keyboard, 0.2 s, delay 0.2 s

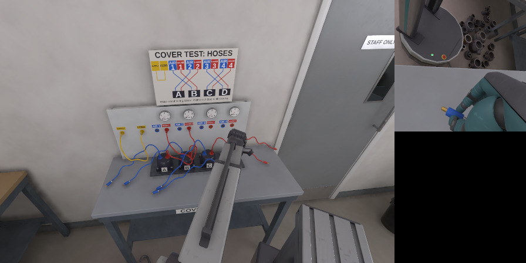R 156 718 659, 13 87 47, -57 45 -68, 0, tips 19 44 121, 15 66 122, 7 33 70, -7 28 64, -17 29 65. Base. Head -64 35. Camera 1696, 0 58 82, 100 0 0

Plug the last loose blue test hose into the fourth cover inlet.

> d27 r13 w28 i6 e6 j6
